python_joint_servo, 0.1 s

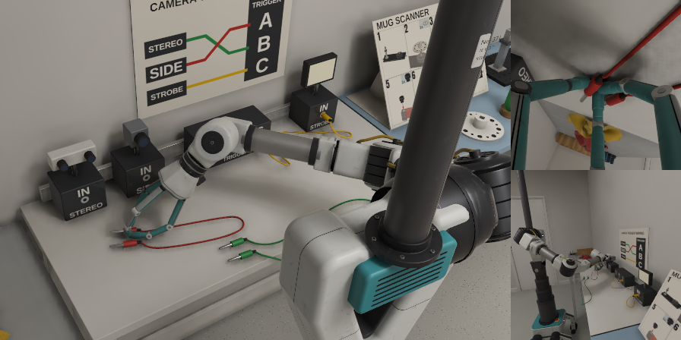R joints 53 23 -65 79 -101 57 50, 573 141 11, 11 64 -76, -98 18 0, 8, tips 0 -15 199, 3 7 196, -5 7 197. Torso joints 369. Camera -354 415 995, 65 -41 -64, -48 -87 7
arm.servo_j([0.932, 0.406, -1.128, 1.379, -1.766, 0.993, 0.881])
arm.gripper.move(0.008)
arm.move_thumb(0.000, -0.015, 0.199)
arm.move_index(0.003, 0.007, 0.196)
arm.move_middle(-0.005, 0.007, 0.197)
torso.move(0.369)

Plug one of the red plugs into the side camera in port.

arm.servo_j([0.933, 0.410, -1.124, 1.387, -1.761, 0.995, 0.884])
arm.gripper.move(0.000)
arm.move_thumb(0.000, -0.001, 0.195)
arm.move_index(-0.002, -0.003, 0.193)
arm.move_middle(0.004, -0.003, 0.192)
